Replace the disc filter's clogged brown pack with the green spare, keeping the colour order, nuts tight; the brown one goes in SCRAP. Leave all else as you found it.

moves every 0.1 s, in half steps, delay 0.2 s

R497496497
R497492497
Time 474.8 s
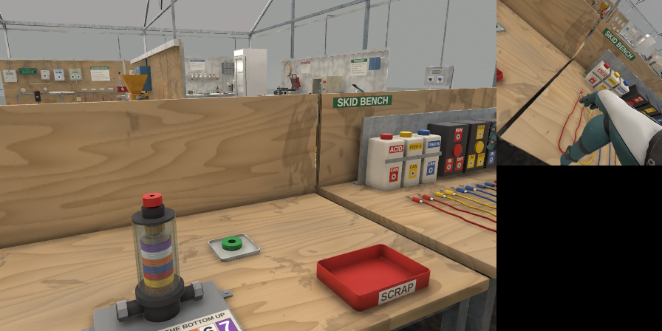C515 R659543446500600500457500590096t515488623i521606624m504606625r487607622l472604602e705560396

R499482496e506484494
R500468497501500501500e507472490
R501452493e506460489
R501438490504500501500e503452494
R503422489507500501500e503442497
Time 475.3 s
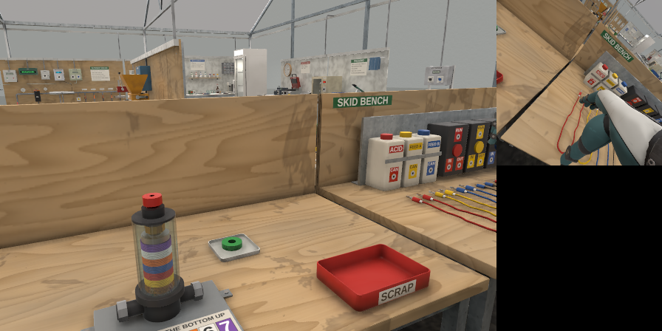C515 R659538446499600500457499590096t515488623i521606624m504606625r487607622l472604602e705557396

R501430490e504446496
R501432490504500501500e507444493
R500436492e510446490
R501434490504500501500e511444492
R500434492e511444492
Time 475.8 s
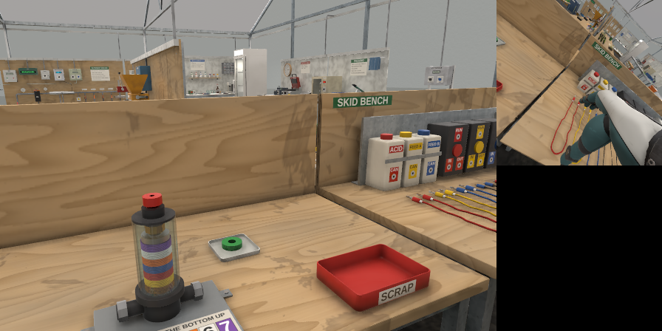C515 R660520444498600505457495590096t515488623i521606624m504606625r487607622l472604602e704544395

R500436492504500501500e511446492
R499436490e511446492
R499442490501500501500e511448492
R499442493503500500500e510448493
R500442494503500500500e510448493
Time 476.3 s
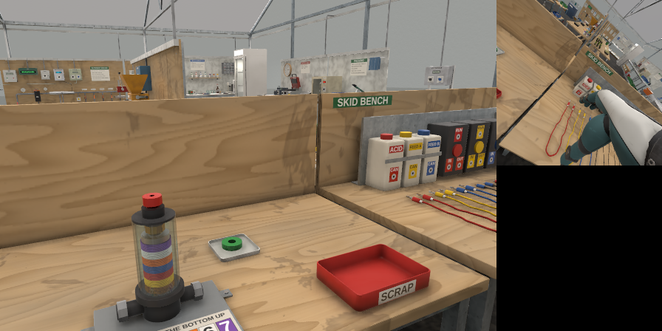C515 R661503441496600508457491590096t515488623i521606624m504606625r487607622l472604602e704527394

R499440493e511446492
R499444493501500501500e511448492
R499454496e513454490
R497468497e520464486
R497482497e518478487
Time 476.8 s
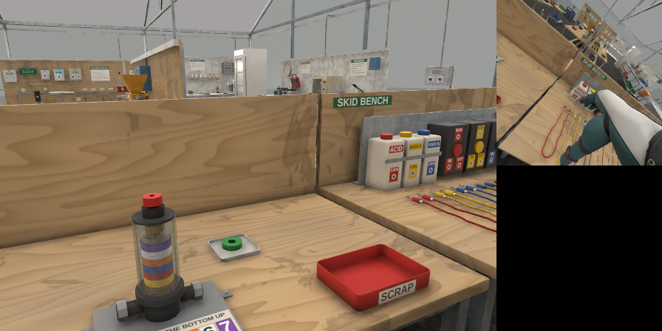C515 R661490441495599509457489590096t515488623i521606624m504606625r487607622l472604602e704516393

Re513490493
hold
hold
hold
hold
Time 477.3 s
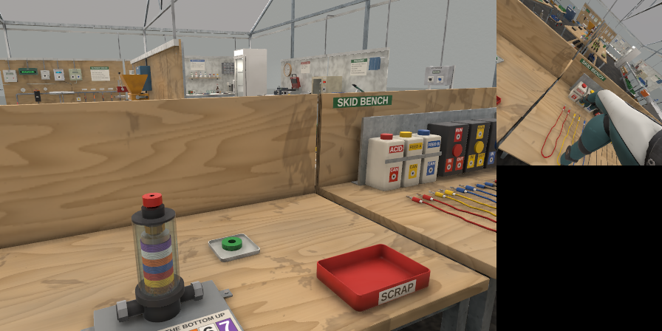C515 R661488440495599509457489590096t515488623i521606624m504606625r487607622l472604602e706512392

B501502504
B502508514
B503515526
B505522539
B507528550
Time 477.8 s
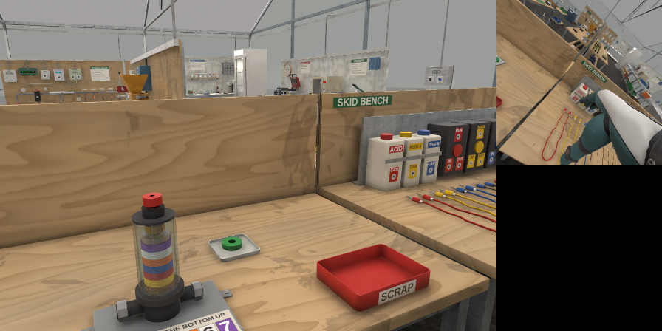C515 R654488441494599509454489588096t515488623i521606624m504606625r487607622l472604602e698512395

B508534560
R493494501 B508538567
R497494500 B509541573
B509543577
B509544580
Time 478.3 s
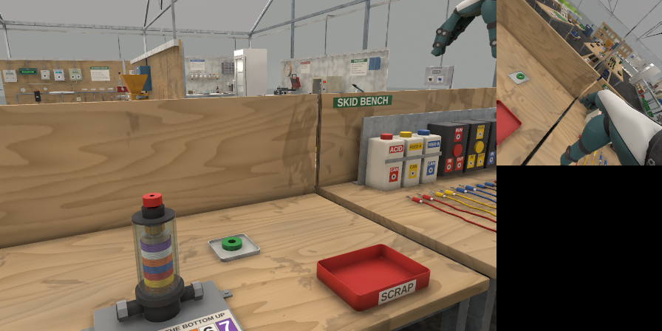C515 R604487439493599508436489576096t515488623i521606624m504606625r487607622l472604602e658512403

B508543578
B508543576
B508540570
B508535563
B507529554
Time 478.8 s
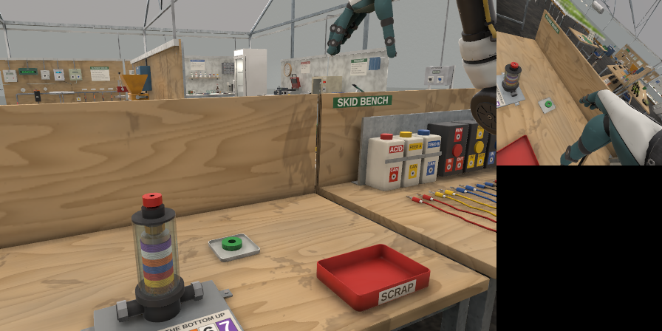C515 R544487420491599505417490554096t515488623i521606624m504606625r487607622l472604602e608512401

B506524544
B504518532
B503511520
hold
hold
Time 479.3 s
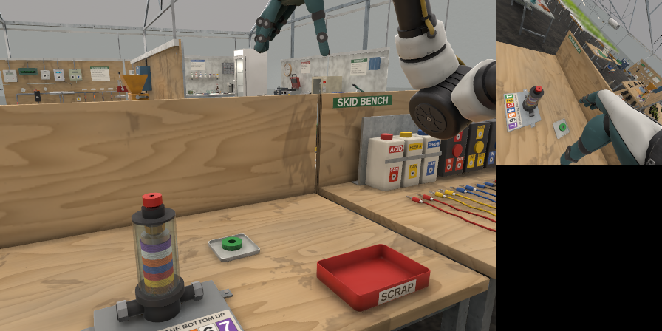C515 R517487404491599504410490542096t515488623i521606624m504606625r487607622l472604602e585511396

hold
hold
hold
hold
R497496494
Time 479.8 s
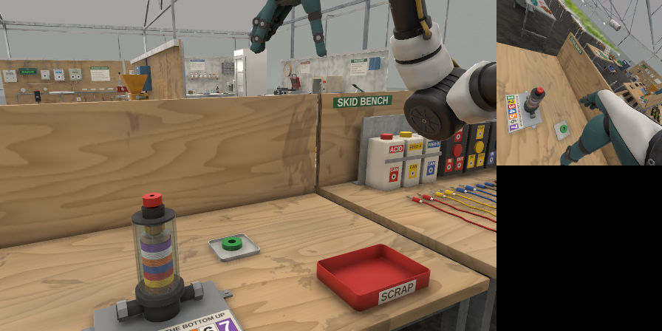C515 R517487404490599504410489542096t515488623i521606624m504606625r487607622l472604602e581512395

Ri501500500r500489501l500498501
Ri502500500m501500500r500458494l502476507
Ri502500500m502500500r502437467l506446496
Rm502500500r503451448l507440468
Rl505463455
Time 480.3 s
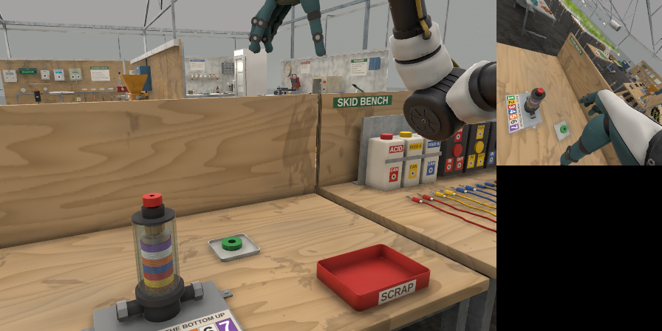C515 R516487404490599504410489541096t515488623i523605624m505606625r487575620l473588608e581512395

Rl501490466
Rl500500486
Rt500501500i500499500m500499500r500500495l500501494
R497496506t500512501i500485501m500488500
R494496517500502500500
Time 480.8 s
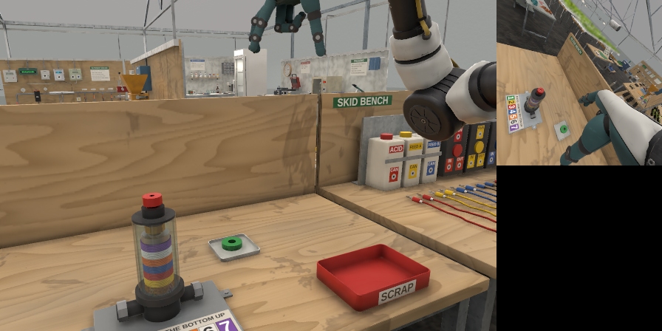C515 R516487404490599504410489541096t515488623i523605624m506606625r490540569l478538562e581512395

R487498538500504500500t500514501i501487500m500488500
R477502562500506500500t500511500i501496500m500489500
R461508580499510499500t500506500i500495500m500495500
R450514586500512497500t500504500i500497500m500495500
R436524580500514497500t500505500i500497500m500499500l500500499
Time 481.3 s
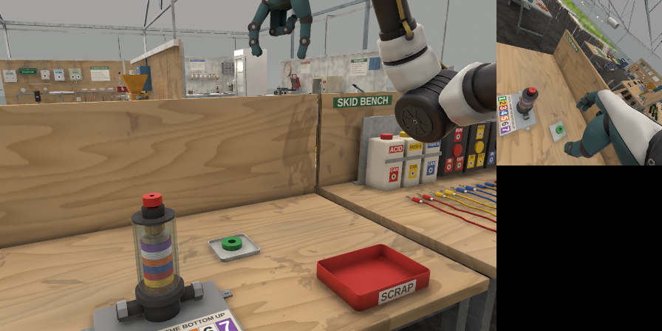C515 R513488414490599504411490545067t515506624i524588625m506589625r490540566l479539560e577512394

R427532569503516497500t500511500i500495500m500495500r500500498l500500498
R419540552503520497500t500499500i499500500m500499500r500501500l501500500
R414546535501522496500t500496500i500501500
R411550518500524497500r500500501l500500501
R407554502500526497500
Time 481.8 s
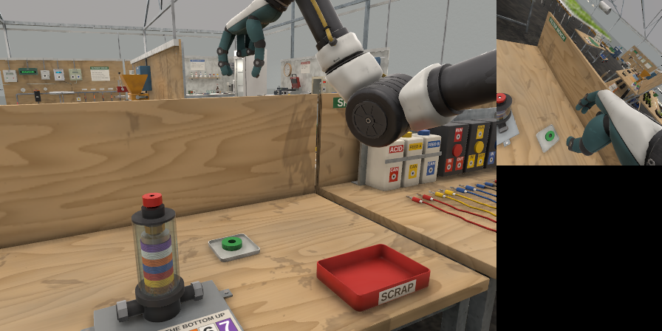C515 R494497433494600503418493557058t515512625i523584625m506585625r490540566l479539559e553513384

R408556484500526497500
R411556467500526497500
R421554451501526499500
R428550436499524499500
R441548420499522499500
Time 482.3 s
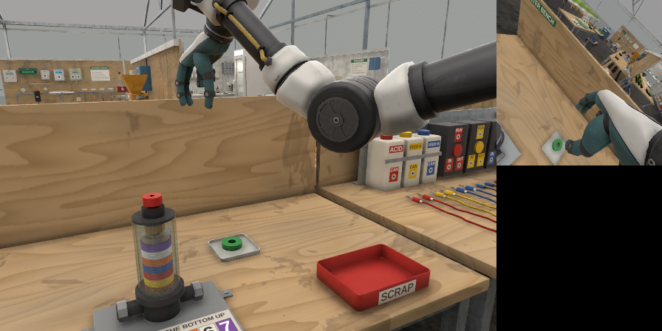C515 R471512431498600502433497574062t515508624i524585625m506586625r490540566l479539560e535512369

R454542411499520499500
R467536401499518499500
R479526397499516499500
R492518404499512499500
R502510417499510499500
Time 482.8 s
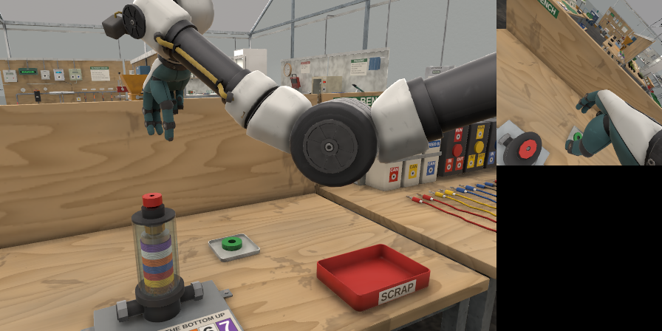C515 R457525406499600501449499586062t515508624i524585625m506586625r490540566l478539560e525520346

R506504441
R507500462499504499500
R504498479
hold
hold
